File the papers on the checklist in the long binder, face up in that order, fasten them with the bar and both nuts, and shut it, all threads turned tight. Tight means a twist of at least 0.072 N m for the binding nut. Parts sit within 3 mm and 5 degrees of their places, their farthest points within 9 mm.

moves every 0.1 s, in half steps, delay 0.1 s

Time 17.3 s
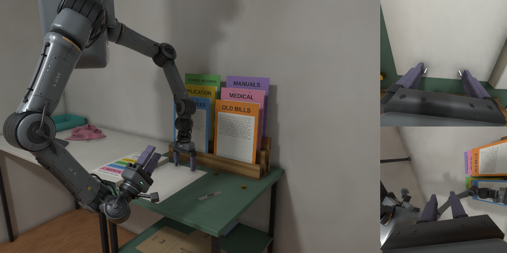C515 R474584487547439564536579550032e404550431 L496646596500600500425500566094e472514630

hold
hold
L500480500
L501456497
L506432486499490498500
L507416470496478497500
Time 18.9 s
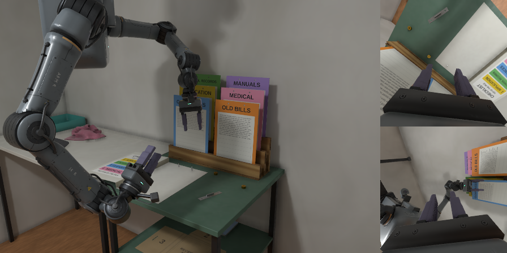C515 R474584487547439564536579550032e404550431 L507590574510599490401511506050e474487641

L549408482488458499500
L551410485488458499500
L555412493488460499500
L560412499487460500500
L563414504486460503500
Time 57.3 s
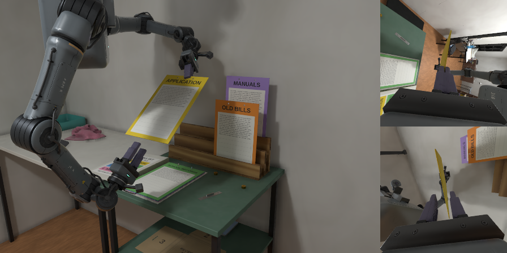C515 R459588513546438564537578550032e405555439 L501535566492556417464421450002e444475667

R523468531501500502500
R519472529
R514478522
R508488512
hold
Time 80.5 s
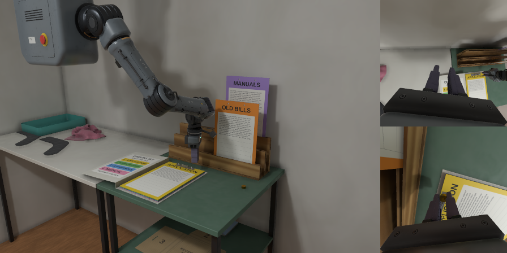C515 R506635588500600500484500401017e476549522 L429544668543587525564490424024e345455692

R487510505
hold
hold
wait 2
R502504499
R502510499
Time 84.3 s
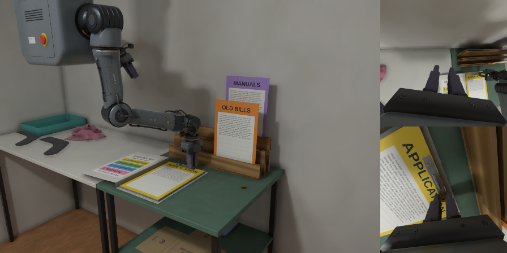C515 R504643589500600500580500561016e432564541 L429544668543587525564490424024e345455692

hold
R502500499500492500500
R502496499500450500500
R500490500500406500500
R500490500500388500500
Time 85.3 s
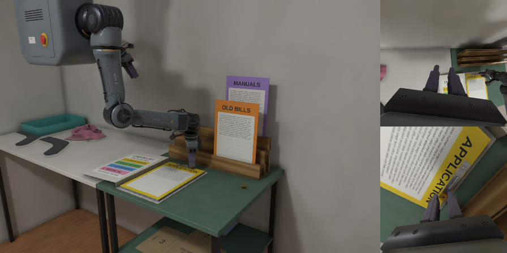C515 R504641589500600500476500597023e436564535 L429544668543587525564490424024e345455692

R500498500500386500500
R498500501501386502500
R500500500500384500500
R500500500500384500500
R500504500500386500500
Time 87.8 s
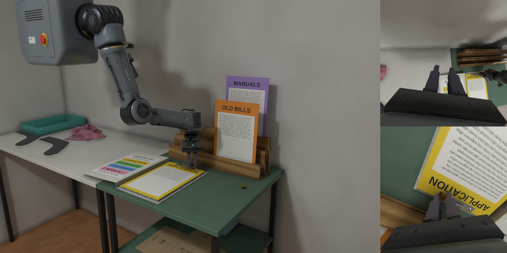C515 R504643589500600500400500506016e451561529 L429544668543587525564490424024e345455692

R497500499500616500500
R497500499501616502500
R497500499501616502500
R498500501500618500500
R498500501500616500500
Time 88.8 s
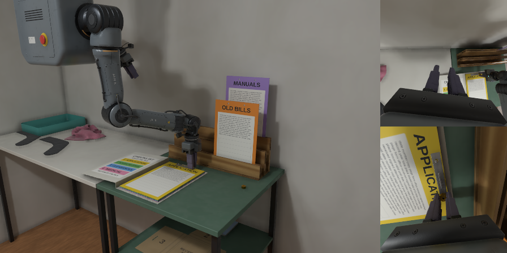C515 R504643589500600500567501575016e432564540 L429544668543587525564490424024e345455692

R500500504500522500500
hold
hold
R500500504500500500510
R500500504500500500507
hold
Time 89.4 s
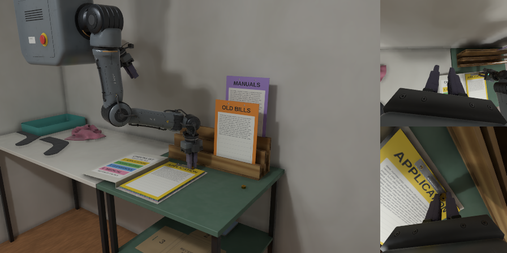C515 R504643589500600499586501551016e431564542 L429544668543587525564490424024e345455692

R500500504502498499500
R501498502502490499500
R502494499500450500500
R502492499500406500500
R500490500500386500500
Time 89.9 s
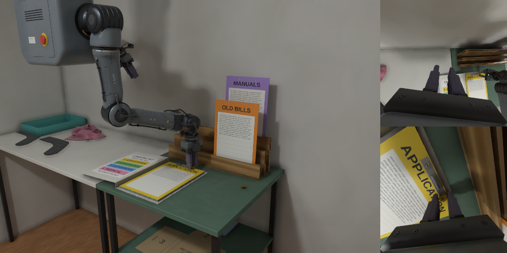C515 R504642590500600500569500572023e431564541 L429544668543587525564490424024e345455692

R497492499500384500500
R500494500500386500500
R502498499500386500500
R500500500500384500500e531498482
R498500501500384500500
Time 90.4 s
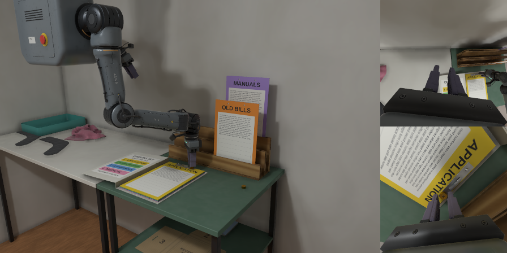C515 R504641589500600500465500594023e435564535 L429544668543587525564490424024e345455692

R500500500500386500500
R501500502501386502500
R501500502500384500500
R500500500500386500500
R499504498498386501500
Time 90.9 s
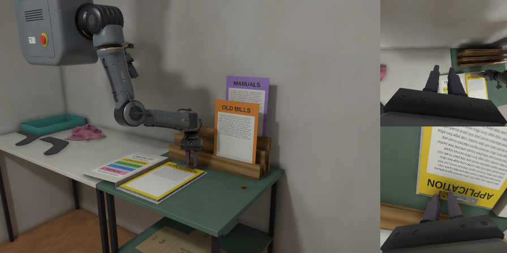C515 R504641589501600500400501509023e447563530 L429544668543587525564490424024e345455692

R500508500500386500500
R500510500501386502500
R500510500499384503500
R501506502500384500500
R500502500500394500489e546474490
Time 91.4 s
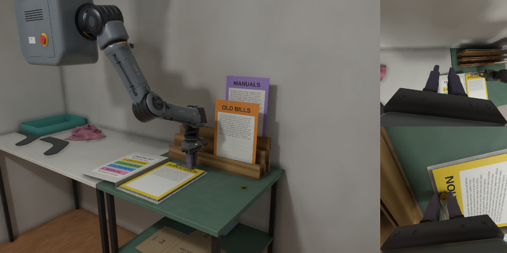C515 R504643589500600500449500414023e465556525 L429544668543587525564490424024e345455692

R499500498500436500500
R498500501501480502500
hold
R498500501500500500500
hold
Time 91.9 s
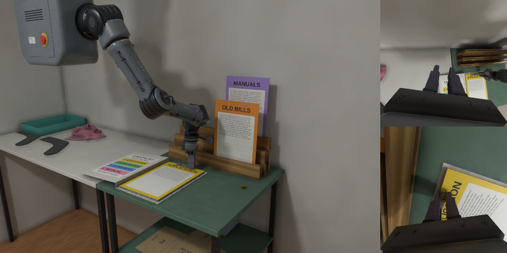C515 R504643589500600500486500401016e472552523 L429544668543587525564490424024e345455692

R498500501500508500494
R498500501500550500500
R499500503500594500500
R501500502500614500500
R501500502500618500500e434530516
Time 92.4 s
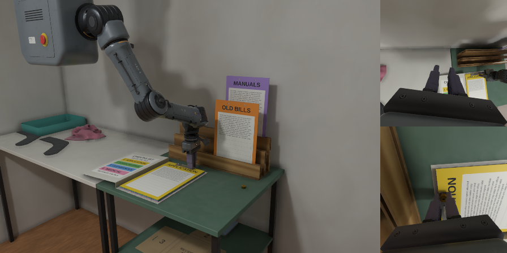C515 R504643589500600500442500418016e467555524 L429544668543587525564490424024e345455692

R501500502502618499500
R501500502502618499500
R501500502500616500500
R501500502501616502500
R502500499501618502500
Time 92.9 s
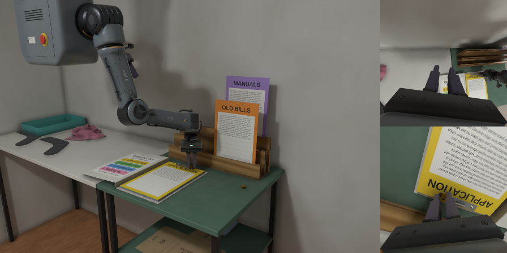C515 R504643589500600500401500516016e450562529 L429544668543587525564490424024e345455692

R502500499500618500500
R502500499500618500500
R500500500500618500500
R500500500500618500500
R500500500502616499500
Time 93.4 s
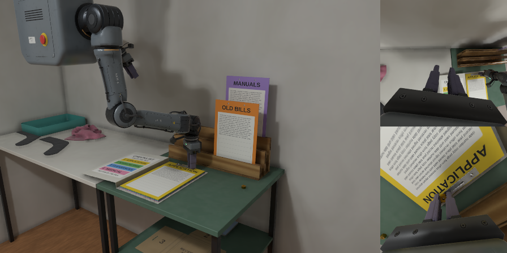C515 R504643589500600499472500596016e438564534 L429544668543587525564490424024e345455692

R500500500502616499500
R500500500500616500500
R500500500501618502500
R500500500503610501510
R500500500500568500507
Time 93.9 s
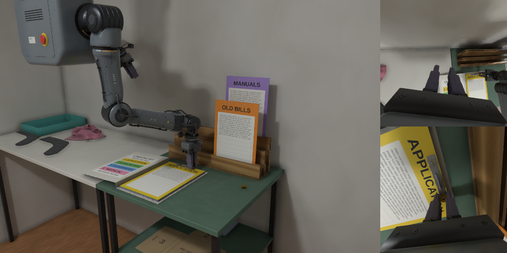C515 R504643589500600500574500567016e432564541 L429544668543587525564490424024e345455692

hold
hold
hold
hold
R500500500500492500500
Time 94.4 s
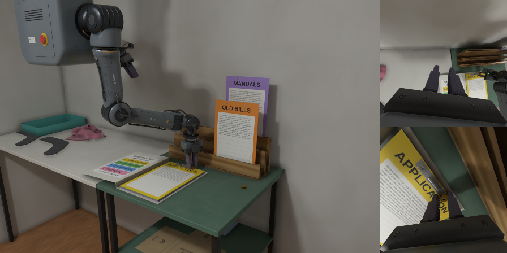C515 R504643589500600500586500552023e431564543 L429544668543587525564490424024e345455692

R500496500500450500500
R500490500500406500500
R502488499500388500500
R500492500500386500500
R500496500500386500500
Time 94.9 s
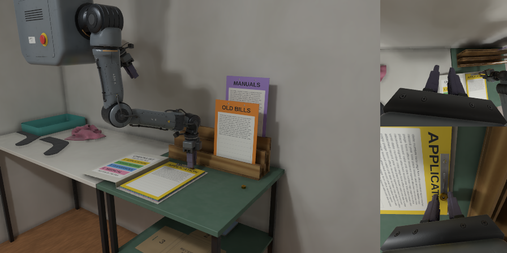C515 R504641589500600500531500595023e432564538 L429544668543587525564490424024e345455692

R500498500500386500500
R500500500501384502500e528500484
R500500500501384502500
R503498501500386500500
R499500503500386500500
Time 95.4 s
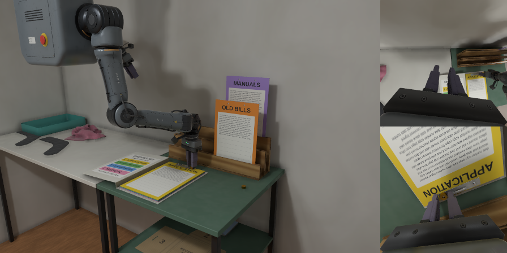C515 R504641589500600500428500569023e439564533 L429544668543587525564490424024e345455692

R498502501501384502500
R500500500501384502500
R500504500500386500500
R500508500500386500500
R499510498500386500500
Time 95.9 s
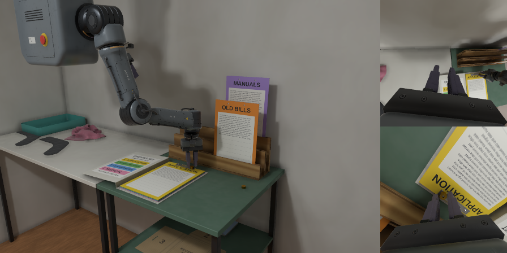C515 R504642589500600500406500465023e452561528 L429544668543587525564490424024e345455692

R500508500500386500500
R498506501500384500500
R500502500501392502500
R500500500501436502500
R500500500500480500500
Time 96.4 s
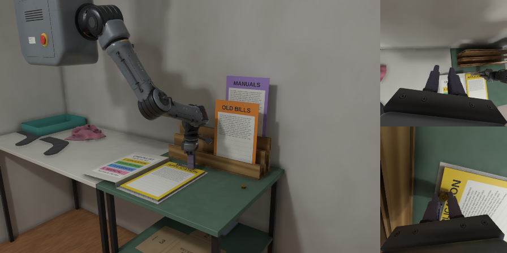C515 R504643589500600500483500401023e471553523 L429544668543587525564490424024e345455692

hold
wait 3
R498500501500500500489
hold
R500500500
hold
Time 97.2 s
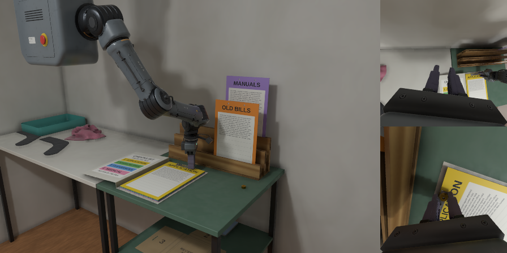C515 R504643589500600500486500401023e472552523 L429544668543587525564490424024e345455692

hold
hold
R501500502500526500500e482510505
R501500502500574500494
R501500502500606500500
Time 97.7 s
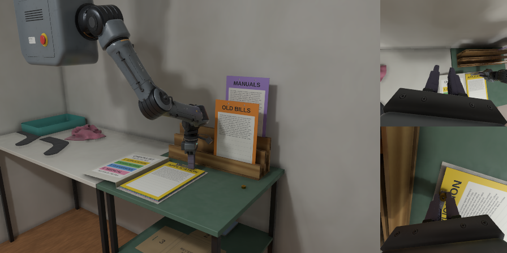C515 R504643589500600500471500404016e468555524 L429544668543587525564490424024e345455692

R500500500500616500500e438530516
R500500500500616500500
R500500500500616500500
R500500500500616500500
R500500500500616500500
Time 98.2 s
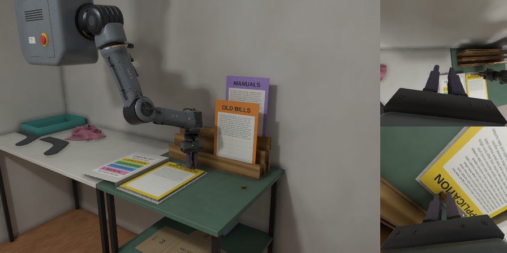C515 R504643589500600500404500473016e454560528 L429544668543587525564490424024e345455692

R500500500502618499500
R497500499502618499500
R497500499501616502500
R498500501501616502500
R498500501500616500500
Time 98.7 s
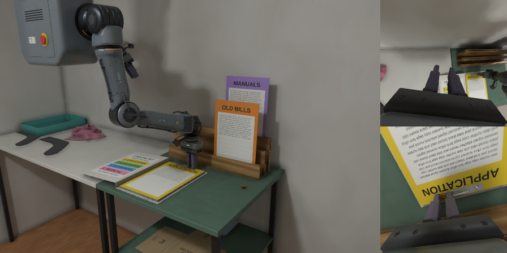C515 R504643589500600500434500575016e440564533 L429544668543587525564490424024e345455692

R498500501500616500500
R498500501500616500500
R499500503500616500500
R499500503500616500500
R499500503502616499500
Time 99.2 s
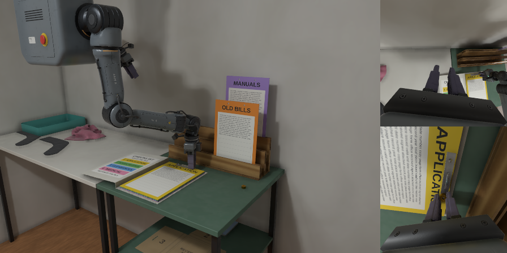C515 R504643589500600500539500592016e433565538 L429544668543587525564490424024e345455692

R499500503502590499510
R502500504500542500507
R502500504500510500500
hold
hold
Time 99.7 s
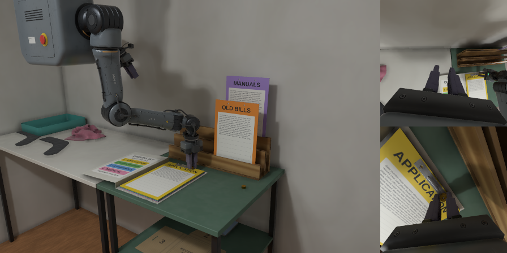C515 R504643589500600500586501551024e431564544 L429544668543587525564490424024e345455692

hold
R500498500500472500500
R500492500500426500500
R500490500500394500500
R501490502500386500500
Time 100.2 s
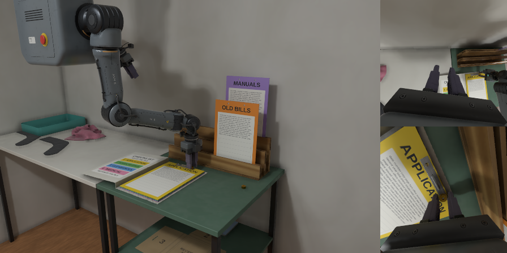C515 R504643589500600500569500572023e431564541 L429544668543587525564490424024e345455692

R500494500500384500500
R500496500500384500500
R500498500501386502500
R500500500501386502500
R501500502500384500500e536496482
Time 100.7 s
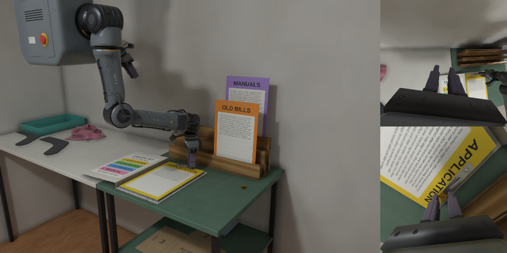C515 R504641589500600500465500594023e435564535 L429544668543587525564490424024e345455692

R500500500500384500500
R500500500500386500500
R498500501501384502500
R500502500501384502500
R501506502500386500500
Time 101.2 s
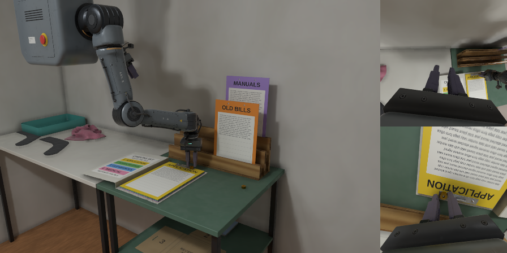C515 R504641589500600500400500509023e446563530 L429544668543587525564490424024e345455692

R500510500500386500500
R500510500500384500500
R500506500500386500500
R498504501501386502500
R500502500501412502489
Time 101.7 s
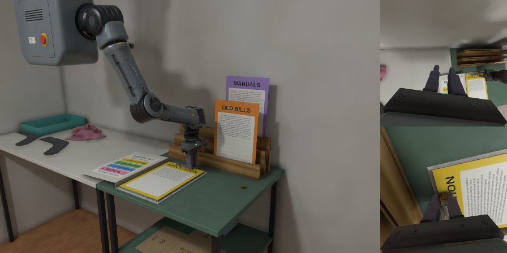C515 R504643589501600500448500414023e465556524 L429544668543587525564490424024e345455692

R501500497500458500500
hold
R498500501
hold
hold
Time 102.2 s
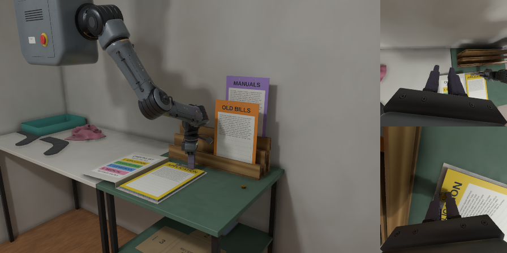C515 R504643589500600500487500401016e471552523 L429544668543587525564490424024e345455692

R499500503500526500494e482512505
R499500503500570500500
R499500503500600500500
R501500502500610500500
R501500502501610502500e436526519
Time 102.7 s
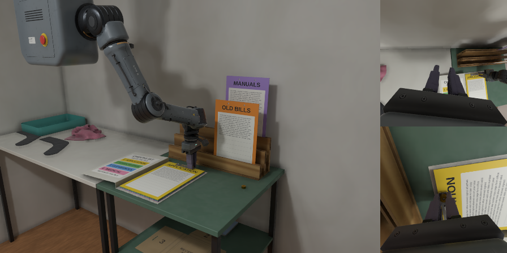C515 R504643589500600500436500423016e465556524 L429544668543587525564490424024e345455692

R501500502501610502500
R501500502500610500500
R501500502500610500500
R501500502500612500500
R501500502500610500500
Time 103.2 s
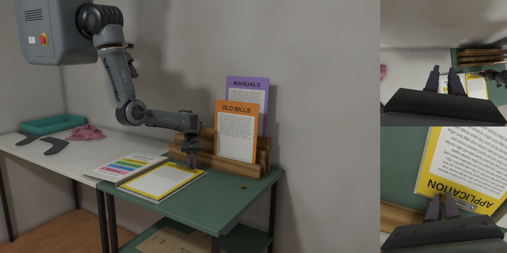C515 R504643589500600500401500516016e448562530 L429544668543587525564490424024e345455692

R501500502502610499500
R503500501502610499500
R502500499500610500500
R502500499500610500500
R500500500502610499500
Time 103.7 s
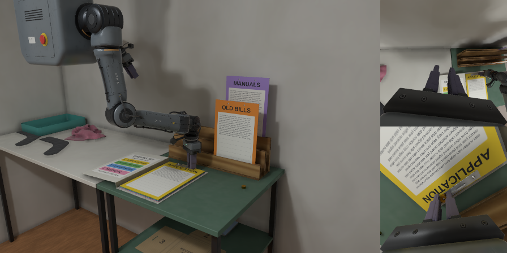C515 R504643589500600499465500594016e437564534 L429544668543587525564490424024e345455692

R500500500502610499500
R500500500501610502500
R500500500501610502500
R500500500500584500500
R500500500500540500500
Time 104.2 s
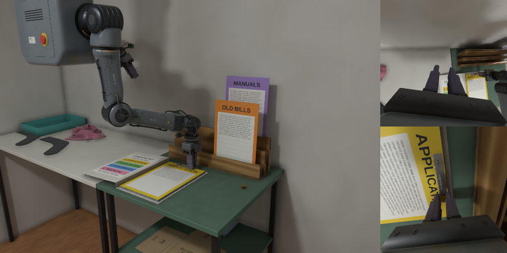C515 R504643589500600500565500576016e431564542 L429544668543587525564490424024e345455692

hold
hold
R500498500500532500500
R500500500500556500500
R498500501500540500500
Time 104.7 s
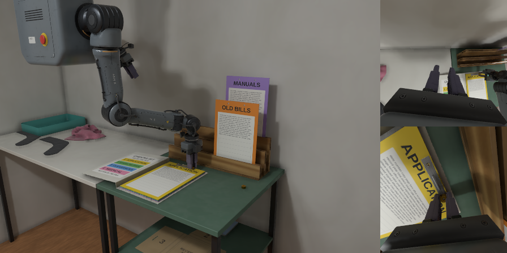C515 R504643589499600500579500561017e431564543 L429544668543587525564490424024e345455692

hold
hold
R500500500500500500510
R500500500500500500506
hold
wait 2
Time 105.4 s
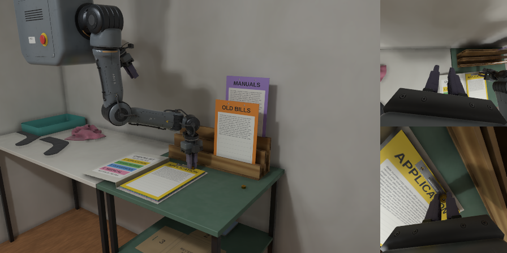C515 R504643589500600500586500552025e431564545 L429544668543587525564490424024e345455692

hold
R500496500
R501480497
R506464495500494500500
R526468480500474500500
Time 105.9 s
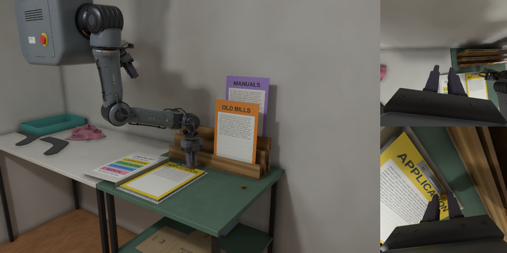C515 R504640589500600500585500552023e430564544 L429544668543587525564490424024e345455692

R546478463500452500507
R557488453500442500500
R559494452500438500500
R557498453500438500500
R558498451500438500500
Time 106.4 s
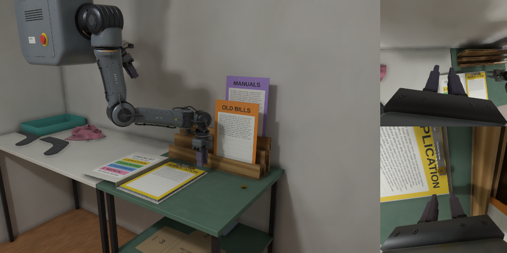C515 R517636578500600500550500586030e436564541 L429544668543587525564490424024e345455692

R560498450500438500500
R560500450500438500500
R559502452500438500500
R559502452500438500500
R559502452499438498500
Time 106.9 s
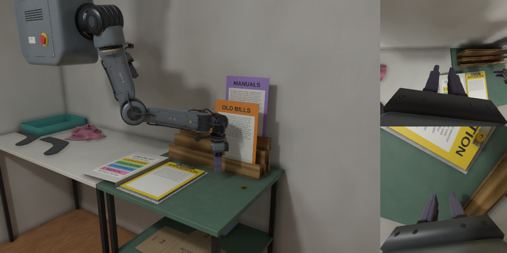C515 R534636564499600500492500600030e448562539 L429544668543587525564490424024e345455692

R558504451499438498500
R558506451500438500500
R559506452500438500500
R557506453500440500500
R552506456500444500500
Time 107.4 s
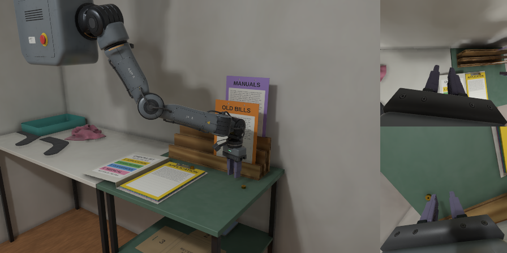C515 R550638551500600500436500577030e466556532 L429544668543587525564490424024e345455692

R541504466500458500500
R527504478500472500500
R512504489500484500500
hold
hold
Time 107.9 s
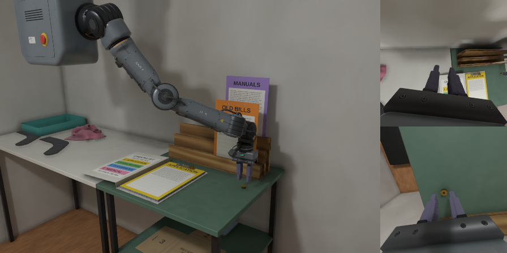C515 R558639543500600500416500555030e480547528 L429544668543587525564490424024e345455692

hold
R500516500
R500530500
R498534501
R500532500
R500520500
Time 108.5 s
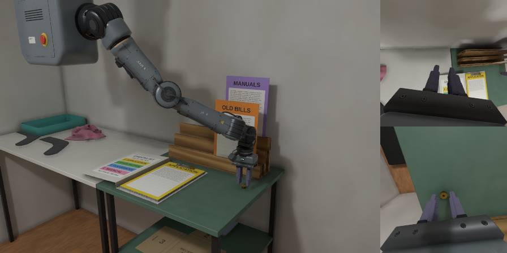C515 R558644544499600500416500555030e483545529 L429544668543587525564490424024e345455692

hold
hold
R500500500500500500470
hold
hold
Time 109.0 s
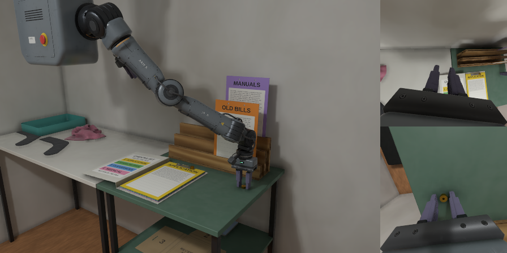C515 R558647544500600500416500555029e484544530 L429544668543587525564490424024e345455692

hold
hold
hold
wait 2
R498480501
R496458504502498499500
